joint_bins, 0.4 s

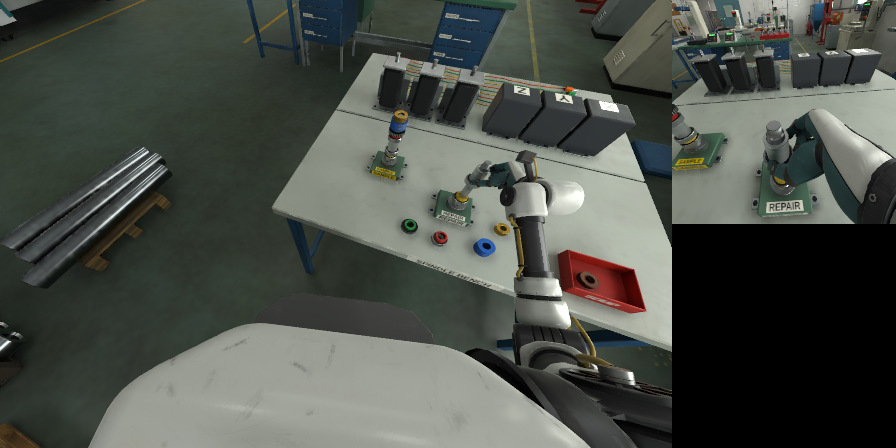R joints 13 33 97 35 -53 52, 567 -376 175, 41 51 -76, 82 -57 6, 19, tips 20 23 124, 17 70 126, 6 44 69, -9 40 61, -21 40 55. Torso joints 458. Base. Camera 53 4 694, 51 6 -86, 11 -99 0

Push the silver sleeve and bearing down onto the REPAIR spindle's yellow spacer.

126 121 116 127 140 119 10 128 128 128 128 128 128 128 128 125 128 129 125 128 128 127 128 128 128 128
